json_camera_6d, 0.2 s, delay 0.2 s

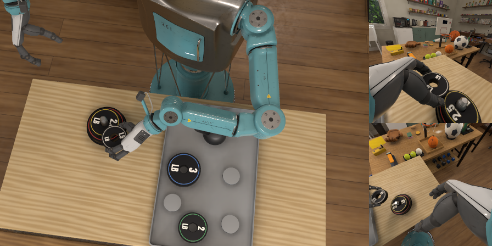R -405 -212 1161, 63 44 64, -74 59 33, 85, tips 15 -3 124, 21 96 126, 4 97 126. L -215 47 1233, -67 -1 75, 37 -87 32, 74, tips 14 -3 125, 20 -92 126, 3 -92 125. Base. Camera 1313, 1 -35 -94
{"right": {"position": [-0.405, -0.212, 1.161], "rotation": [0.235, 0.678, -0.697, -0.737, 0.592, 0.327], "gripper": 0.085, "thumb": [0.015, -0.003, 0.124], "index": [0.021, 0.096, 0.126], "middle": [0.004, 0.097, 0.126]}, "left": {"position": [-0.215, 0.047, 1.233], "rotation": [-0.647, -0.491, -0.583, 0.371, -0.871, 0.321], "gripper": 0.074, "thumb": [0.014, -0.003, 0.125], "index": [0.020, -0.092, 0.126], "middle": [0.003, -0.092, 0.125]}, "base": [0.000, 0.000, 0.000]}

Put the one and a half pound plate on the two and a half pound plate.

{"right": {"position": [-0.405, -0.213, 1.161], "rotation": [0.235, 0.677, -0.697, -0.737, 0.592, 0.327], "gripper": 0.084, "thumb": [0.015, -0.003, 0.124], "index": [0.021, 0.096, 0.126], "middle": [0.004, 0.097, 0.126]}, "left": {"position": [-0.229, 0.022, 1.238], "rotation": [-0.646, -0.491, -0.584, 0.371, -0.871, 0.322], "gripper": 0.060, "thumb": [0.018, -0.039, 0.121], "index": [0.020, -0.068, 0.125], "middle": [0.004, -0.079, 0.124]}, "base": [0.000, 0.000, 0.000]}
